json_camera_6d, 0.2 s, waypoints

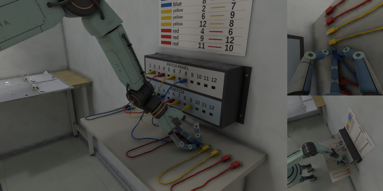R 175 160 720, 74 67 6, -63 66 41, 19, tips 0 -18 147, 15 7 146, -16 7 146. Base. Camera 414, -3 -94 -34
{"arm": {"position": [0.175, 0.160, 0.720], "rotation": [-0.234, 0.336, -0.912, -0.629, 0.663, 0.406], "gripper": 0.019, "thumb": [0.000, -0.018, 0.147], "index": [0.015, 0.007, 0.146], "middle": [-0.016, 0.007, 0.146]}, "base": [0.000, 0.000, 0.000]}

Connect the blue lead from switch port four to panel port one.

{"arm": {"position": [0.176, 0.162, 0.721], "rotation": [-0.234, 0.334, -0.913, -0.631, 0.663, 0.404], "gripper": 0.011, "thumb": [0.000, -0.013, 0.147], "index": [0.012, 0.007, 0.147], "middle": [-0.011, 0.007, 0.146]}, "base": [0.000, 0.000, 0.000]}
